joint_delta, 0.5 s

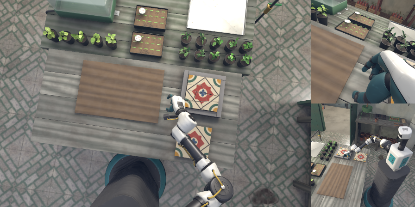R joints -27 70 97 43 -26 68, 413 -530 928, 23 32 -92, 82 -57 0, 31, tips 15 15 124, 15 79 126, 6 44 74, -10 40 66, -21 39 59. Torso joints 439. Base. Camera 346 -409 2042, 9 -5 -99, -49 -87 0

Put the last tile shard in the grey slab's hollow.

R589388504652545381501t500500500i500500500m500500500r500500500l500500500 B500500500
